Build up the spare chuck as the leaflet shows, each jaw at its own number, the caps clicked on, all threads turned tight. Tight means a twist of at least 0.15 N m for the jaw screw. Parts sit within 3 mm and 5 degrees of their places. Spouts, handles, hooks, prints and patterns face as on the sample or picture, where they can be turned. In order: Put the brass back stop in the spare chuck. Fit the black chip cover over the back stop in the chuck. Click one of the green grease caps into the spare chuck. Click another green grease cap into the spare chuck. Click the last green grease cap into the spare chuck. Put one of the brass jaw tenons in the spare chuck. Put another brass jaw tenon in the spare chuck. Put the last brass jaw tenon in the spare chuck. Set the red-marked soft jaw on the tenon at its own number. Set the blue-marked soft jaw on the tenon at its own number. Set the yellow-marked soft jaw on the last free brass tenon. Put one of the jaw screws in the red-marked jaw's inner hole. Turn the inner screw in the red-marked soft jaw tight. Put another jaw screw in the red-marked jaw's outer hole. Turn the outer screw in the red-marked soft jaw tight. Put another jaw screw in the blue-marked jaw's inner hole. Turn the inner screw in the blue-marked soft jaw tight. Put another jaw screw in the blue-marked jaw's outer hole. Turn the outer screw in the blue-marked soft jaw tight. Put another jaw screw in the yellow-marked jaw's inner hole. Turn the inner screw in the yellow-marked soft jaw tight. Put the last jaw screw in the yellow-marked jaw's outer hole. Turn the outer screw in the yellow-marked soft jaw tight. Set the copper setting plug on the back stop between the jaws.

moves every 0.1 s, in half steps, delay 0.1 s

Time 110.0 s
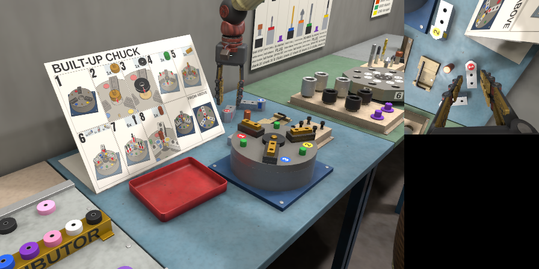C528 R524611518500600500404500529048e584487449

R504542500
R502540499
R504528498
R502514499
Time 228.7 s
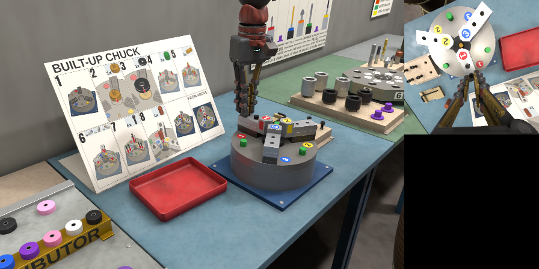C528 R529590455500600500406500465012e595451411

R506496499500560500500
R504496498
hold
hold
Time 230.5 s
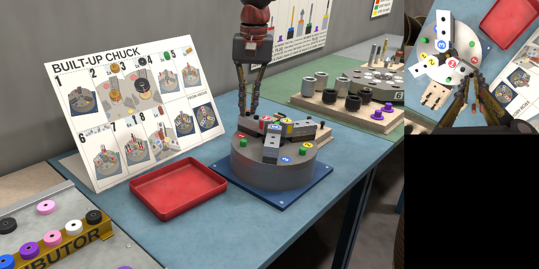C528 R530590455501600500401500516011e596451411

hold
hold
hold
hold
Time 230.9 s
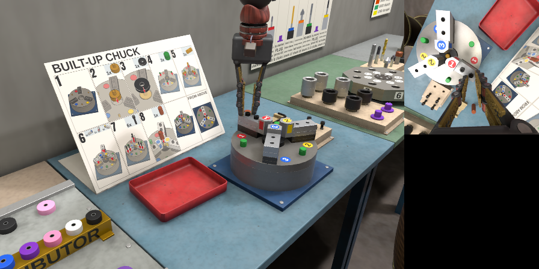C528 R530590455501600500401501516019e596451411

R504496498
R503492496
R503486496
R504476498501502502500
R513470505501502502505
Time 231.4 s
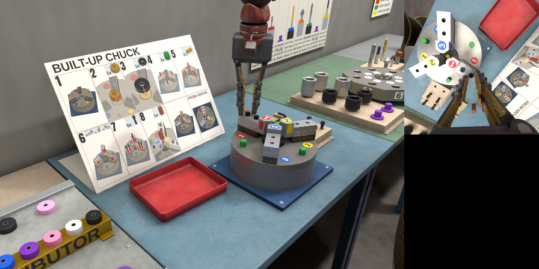C528 R530589455501600500401501516019e596451411

R533468517
R558476532498502501500
R583494547498504501500
R596510556500506500500
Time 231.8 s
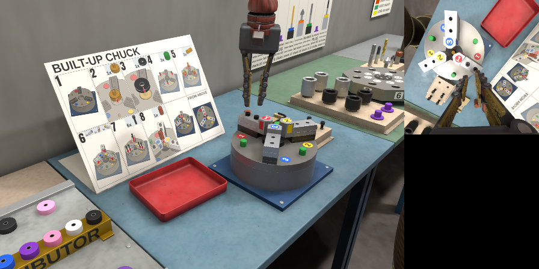C528 R536584458500600500402500517021e601447410

R606524560501508497500
R607534561501508497500
R607544561502508499500
R598552557502508499500
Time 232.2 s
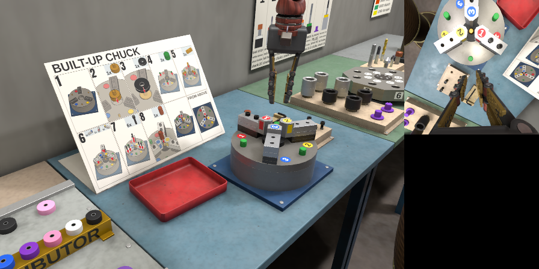C528 R556589470500600499403500522024e609447416

R584556546502508499500
R563554534
R541548520502502499500
R520536510
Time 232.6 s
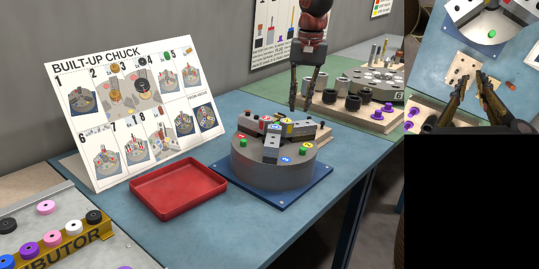C528 R572600480499600499404499527024e613451425

R509520505
R504508500
R504502498
hold
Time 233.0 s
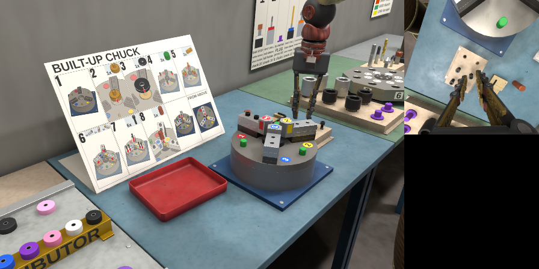C528 R575605482500600500404500527024e612454428

hold
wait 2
R502502499500502500500
R504508498
R504518498
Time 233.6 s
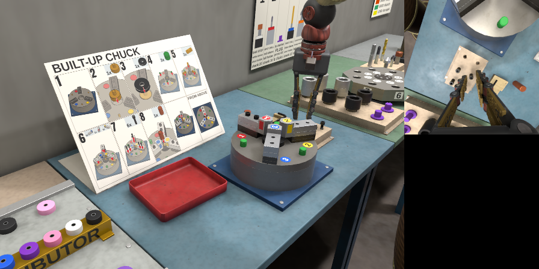C528 R575606482500600500404500528024e612454428

R504526498
R504524498
R504514498500500500500
hold
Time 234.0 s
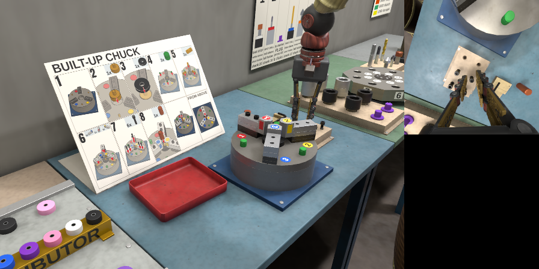C528 R575611481500600500404500528024e611457430

R502498499
R502496499500500500476
hold
hold
hold
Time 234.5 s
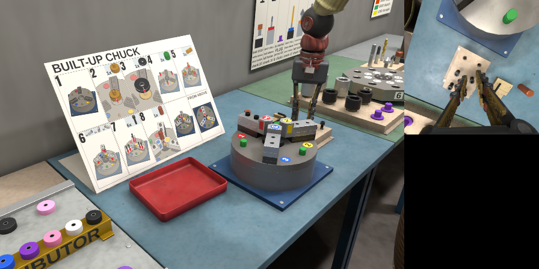C528 R575612481500600500404500528024e610458431

hold
hold
hold
hold
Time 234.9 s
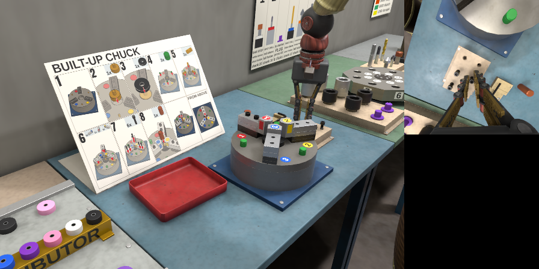C528 R575612481500600500404500528012e610458431

hold
hold
R502494499
R502488499
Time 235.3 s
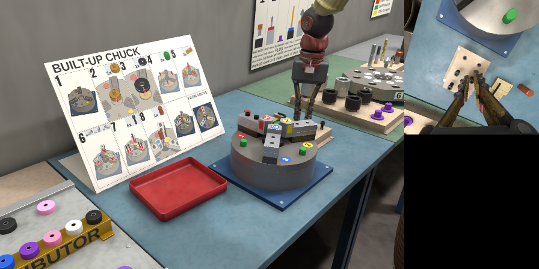C528 R575612481500600500404500528011e610458431

R502476499
R502462499
R501438497500496500500
R497418490500492500500
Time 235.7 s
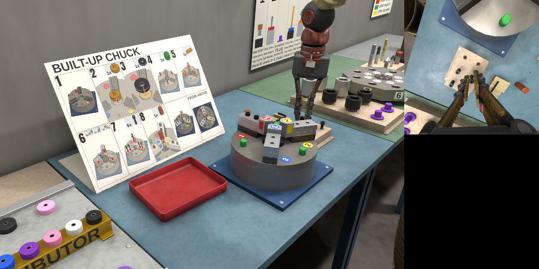C528 R575607481500600500404500528011e612455429

R486404471498482501500
R475400452498474501500
R460406431499466498500
R450418415499462498500
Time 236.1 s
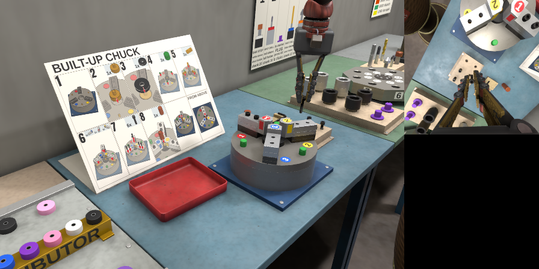C528 R571588475500600500401500515011e617445418

R444432403497458499500
R443444396496454502500
R441458391496454502500
R440468389498456501500
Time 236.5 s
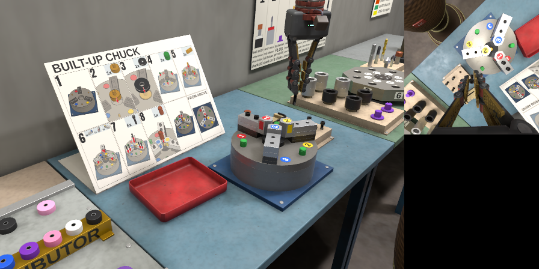C528 R560575455500600501401500485011e619438403

R437480388498458501500
R438492390498460501500
R445506400496466502500
R455518415496474502500
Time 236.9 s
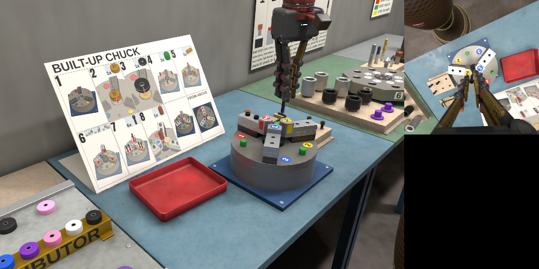C528 R547572433501600501409501458011e618436394

R470526441498482501500
R483530466498490501500
R495524485
R500512496498498501500
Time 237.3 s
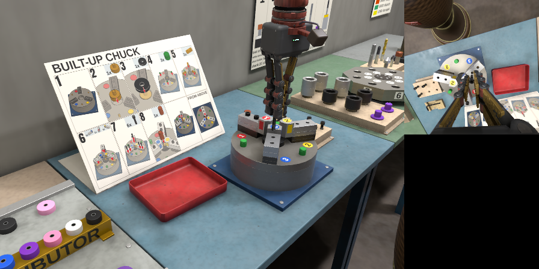C528 R541578423501600500414501448011e613438391

R504502498
R504498498
hold
hold
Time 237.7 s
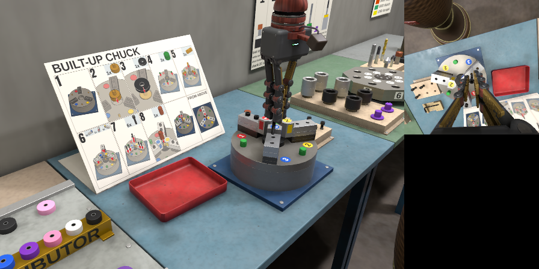C528 R541579422500600500415500448011e612438392

hold
R504500498
R505502497501500502500
R505506497
R505508497
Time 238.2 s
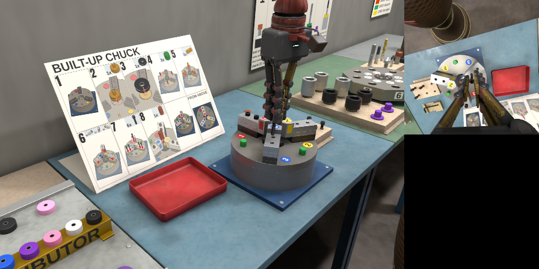C528 R541580422500600500415500448011e611439392

R504510498
R502510499
R502508499
R504508498
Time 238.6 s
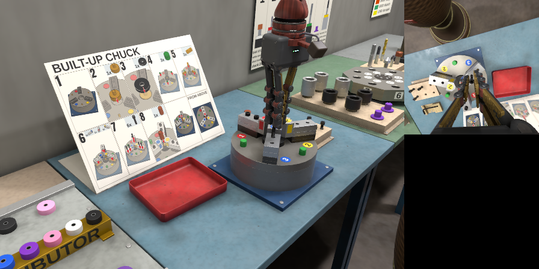C528 R541582422500600500415500448011e610439392

R504508500
R503508501
R503508501
R502508499
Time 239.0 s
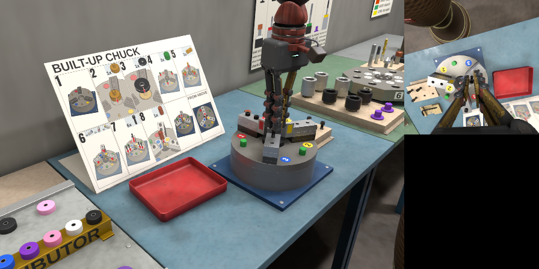C528 R541585422500600500415500448011e609440393

R504508498
R504508498
R504510498
R502510499
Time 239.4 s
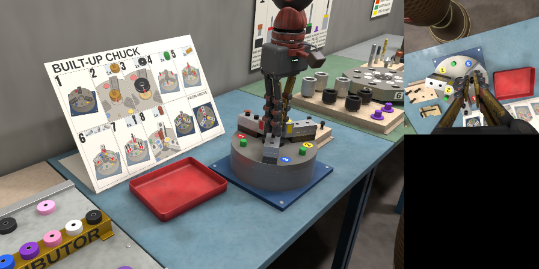C528 R542587422500600500415500448011e608441393

R502508499
R502508499
R504508500
R504508500
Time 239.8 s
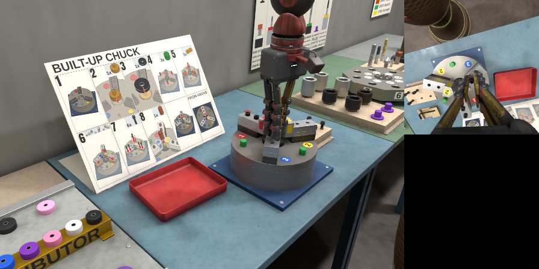C528 R541589422500600499415500448011e606442394

R502494499
hold
hold
hold
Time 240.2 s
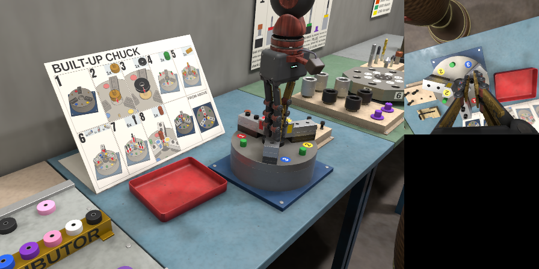C528 R542590422500600500415500448011e606442394

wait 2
R501496502500520500506
R500496500500542500500
R499498498500568500500
R497498499500586500500
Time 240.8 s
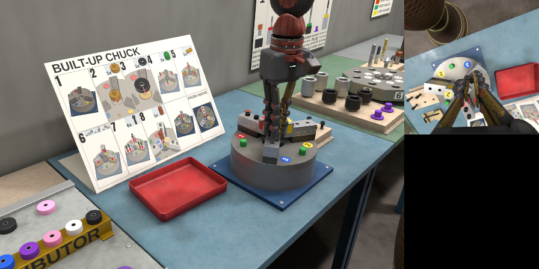C528 R541590422500600500409500459011e606442394

R497498499500596500500
R496498502500592500510
R498494501501564502506
R501494502501530502500
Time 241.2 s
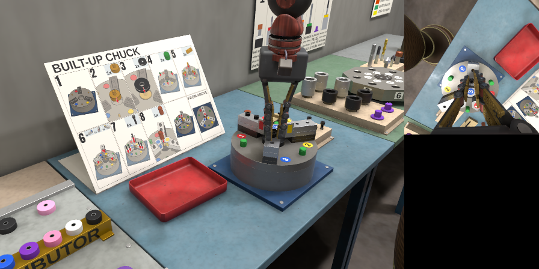C528 R540590422500600500402500520014e605443394

R504494498500508500500
R504496498500494500500
R505498497500450500500
R508500498500404500500
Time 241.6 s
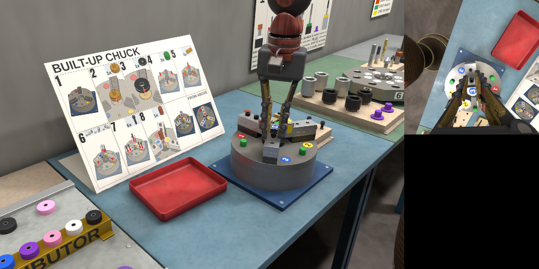C528 R540589422500600500405500532017e605442394

R509500500500376500500
R510500502501378502492
R507498501501418502500
R504496500500470500500
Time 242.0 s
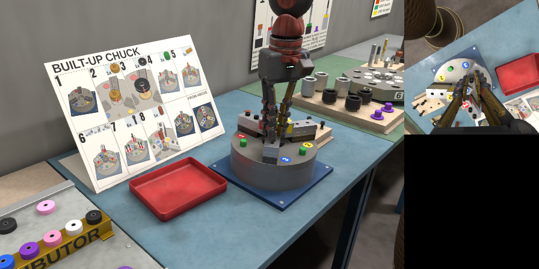C528 R541590422500600500409500459014e606443394

R499496498500540500500
R496496497500594500500
R495494498500624500496
R495494498500622500510
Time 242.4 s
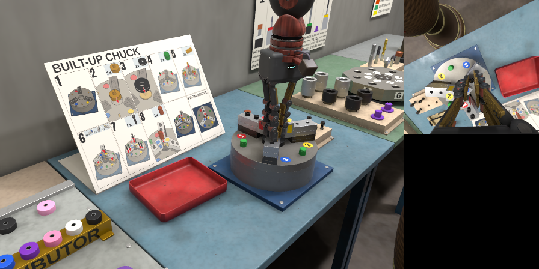C528 R541590422500600500403500474013e606443394

R497494499500582500505
R500494500501530502500
R504494498501460502500
R510496497500406500500
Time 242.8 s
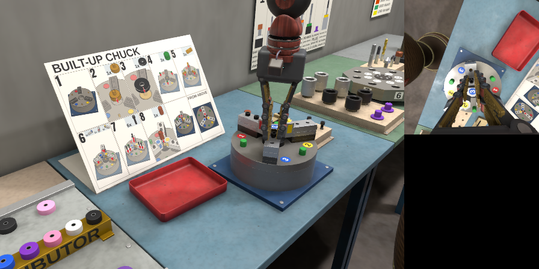C528 R540590422500600500405500531017e605443394

R511498499500376500500
R510500502500378500492
R507498501500418500500
R504498500500470500500
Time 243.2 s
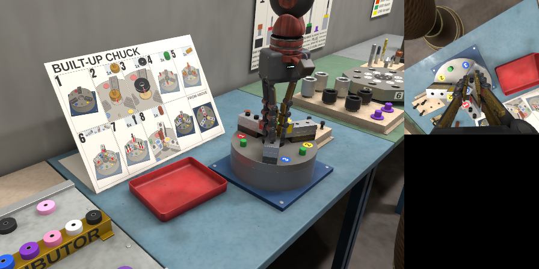C528 R541590422500600500409500460014e606442394

R499496498500540500500
R496496497500594500500
R495496498500622500496
R495496498500620500510
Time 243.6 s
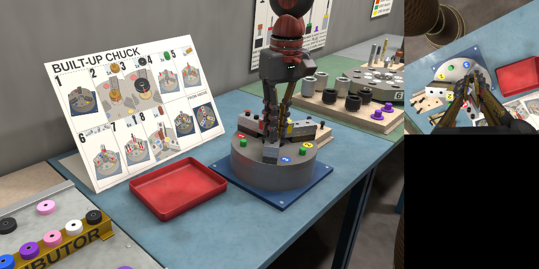C528 R541590422500600500403500474013e605443394

R497494499501582502505
R500494500501530502500
R504494498501460502500
R506496499500406500500
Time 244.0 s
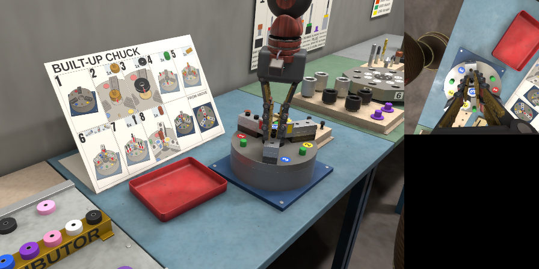C528 R540590422500600500405500531012e605443394

R509496500500378500500
R511498499500380500491
R509498500500418500500
R504498500500470500500
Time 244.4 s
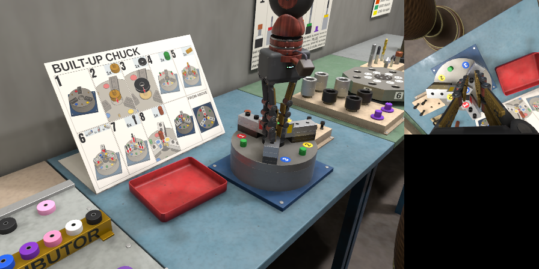C528 R541590422500600500408500460015e606442394

R499498498500538500500
R496498497500594500500
R495498498498624501500
R496498500498622501506
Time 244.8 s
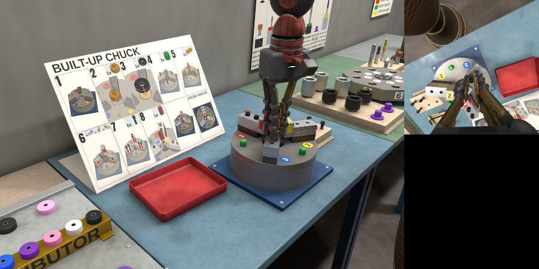C528 R541590422500600501404500473011e605442394

R497496499500584500500
R500496500501532502500
R504498498501460502500
R508498498501406502500
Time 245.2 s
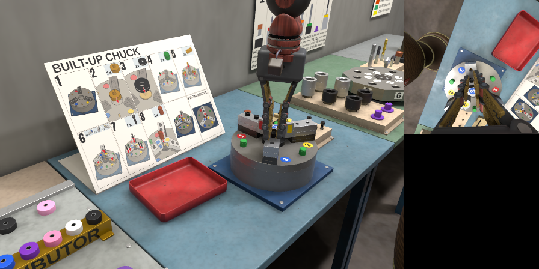C528 R540590422500600500405500531013e605443394

R511500499500376500500
R510498502500378500492
R507498501500418500500
R504496500500470500500
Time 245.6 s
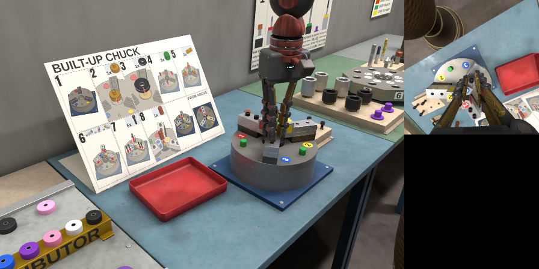C528 R541590422500600500409500459017e606442394

R501496497500540500500
R498496496500594500500
R496496497500624500500
R495496498500620500505
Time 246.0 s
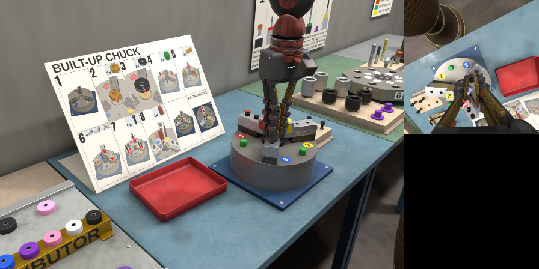C528 R541590422500600500403500474012e606442394

R497496499500582500500
R500494500499530503500
R504496498499460503500
R508496498500406500500
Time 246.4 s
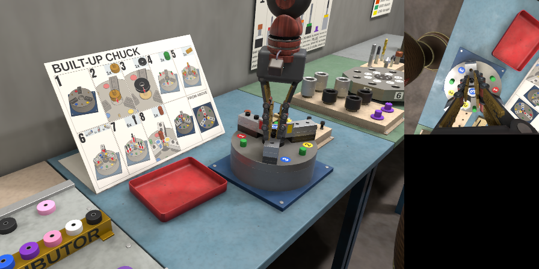C528 R540590422500600500405500531012e605443394

R511498499500376500500
R509498500500378500492
R507498501500418500500
R504498500500470500500
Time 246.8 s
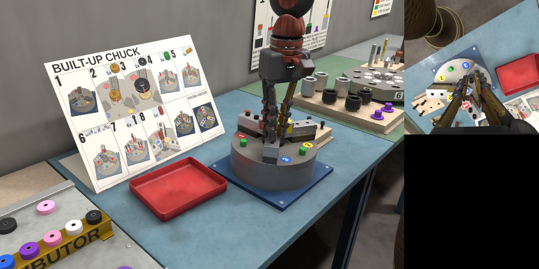C528 R541590422500600500409500459017e606442394

R500498500500540500500
R496496497500594500500
R496494497500622500500
R496494497500622500504
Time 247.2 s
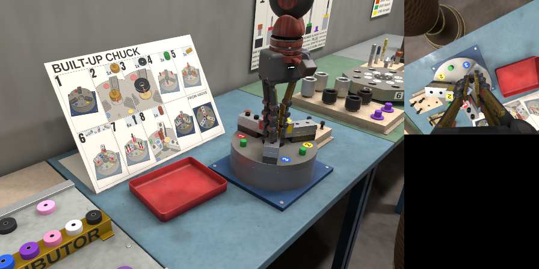C528 R541590422500600500403500474013e605443394

R497494499501584502500
R499494498501530502500
R504494498500460500500
R507494497500406500500
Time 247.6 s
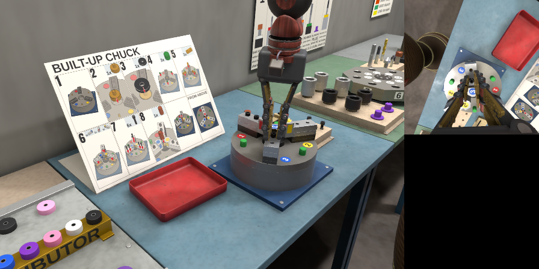C528 R540590422500600500405500531013e605443394

R509498500500376500500
R510498502500378500492
R507498501500418500500
R504498500500470500500
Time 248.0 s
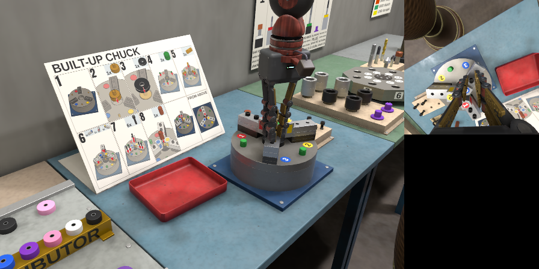C528 R541590422500600500409500460017e606442394

R501498497500540500500
R496496497500594500500
R495496498500622500500
R495494498501620502500
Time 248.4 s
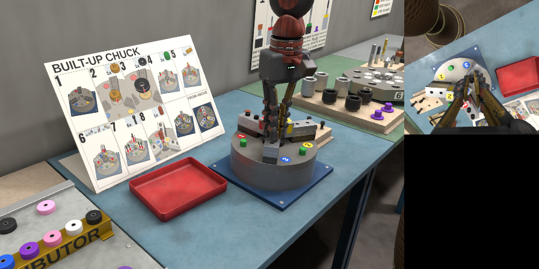C528 R541590422500600500403500474013e605443394

R497494499501580502496
hold
R502494499498506501500
hold
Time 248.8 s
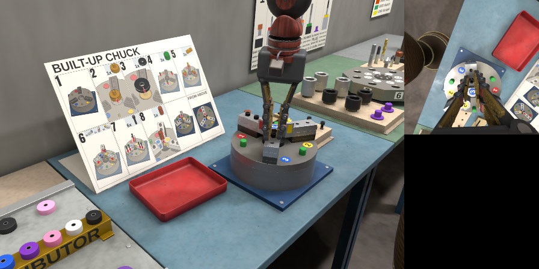C528 R540590422500600501405500531012e605443394

hold
hold
R502494499501502502510
R502492499501496502505
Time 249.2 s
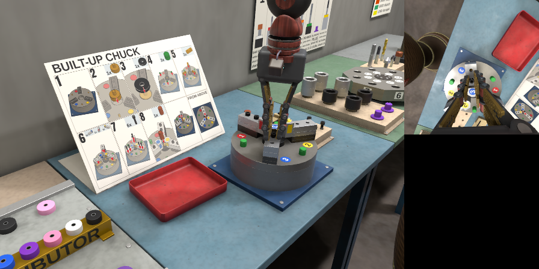C528 R540590422500600500405500531012e605443394

R504494498500454500500
R508494498500406500500
R511496499500378500500
R512500501500380500492
